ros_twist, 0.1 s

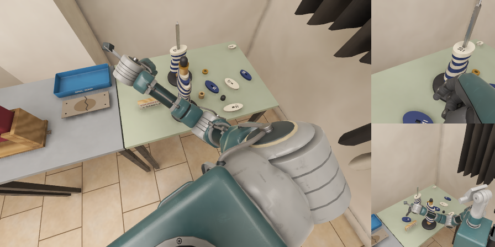R 631 -159 195, 46 16 -88, 32 -95 0, 48, tips 15 4 124, 15 90 125, 7 43 74, -10 41 65, -22 39 60. Base. Head -34 63. Camera 106 -38 699, 37 -25 -89, -57 -82 0

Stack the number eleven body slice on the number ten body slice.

twist: {linear: {x: -0.001, y: 0.003, z: -0.092}, angular: {x: 0.00, y: 0.00, z: 0.00}}
gripper: {position: 0.048}
thumb: {thumb_x: 0.000, thumb_y: 0.000, thumb_z: 0.000}
index: {index_x: 0.000, index_y: 0.000, index_z: 0.000}
middle: {middle_x: 0.000, middle_y: 0.000, middle_z: 0.000}
ring: {ring_x: 0.000, ring_y: 0.000, ring_z: 0.000}
little: {little_x: 0.000, little_y: 0.000, little_z: 0.000}
cmd_vel: {linear: {x: 0.000, y: 0.000}, angular: {z: 0.00}}
head: {pan: 0.00, tilt: 0.00}
